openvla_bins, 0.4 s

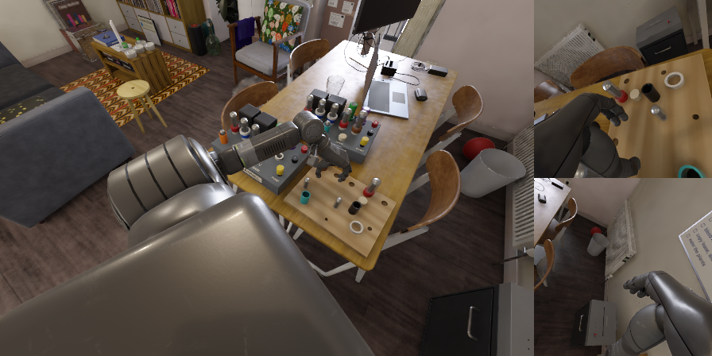R 597 40 112, 0 58 81, 85 -44 31, 96, tips 15 -12 123, 21 106 124, 4 106 125, -13 107 122, -28 104 102. L 215 -6 725, 1 58 82, -99 -10 8, 56, tips 15 -11 124, 24 -82 126, 6 -82 125, -10 -41 66, -21 -39 60. Base. Head 58 54. Camera 1452, 0 -58 -81

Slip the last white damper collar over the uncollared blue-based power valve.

128 128 128 128 128 128 255 128 128 128 128 128 128 128 128 128 128 128 128 128 128 128 166 189 106 127 151 162 149 128 128 128 128 128 128 128 128 128 128 128 128 128 128 128 128 128 128 128 128
